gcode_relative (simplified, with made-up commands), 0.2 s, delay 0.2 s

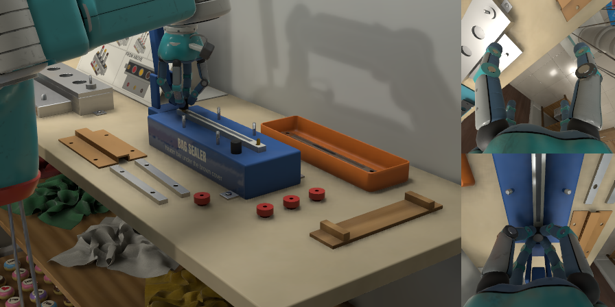R 508 26 91, -1 1 -100, -64 77 1, 13, tips 0 -13 122, 13 0 122, 0 13 123, -13 0 123. L 339 337 191, 0 0 -100, 0 -100 0, 126, tips 0 73 123, 73 0 123, 0 -73 123, -73 0 123. Camera -275 -1090 495, 58 73 -35, 78 -63 -2

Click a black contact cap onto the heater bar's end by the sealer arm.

T1 G91 G1 X-0.1 Y0.1 Z1.9 A0.0 B0.0 C0.0 S0.0
T1 M100 (thumb) 0.0 1.1 -1.1
T1 M100 (index) -0.9 0.0 -1.0
T1 M100 (middle) 0.0 -1.2 -0.7
T1 M100 (ring) 1.2 0.0 -0.7
